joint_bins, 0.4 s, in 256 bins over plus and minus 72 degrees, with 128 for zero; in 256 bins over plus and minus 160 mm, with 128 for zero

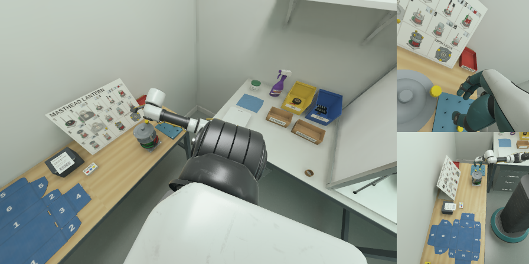R joints 3 41 104 17 -76 43, 450 -475 978, 0 0 -100, 83 -56 0, 30, tips 15 24 124, 24 69 126, 6 69 125, -10 40 66, -22 39 60. Torso joints 460. Base. Head -69 54. Camera 17 -74 1553, 22 -55 -81, -93 -37 0

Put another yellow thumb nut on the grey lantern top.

106 162 117 189 175 74 79 128 128 128 128 128 128 128 128 128 128 128 128 128 128 128 128 128 128 128 128 128
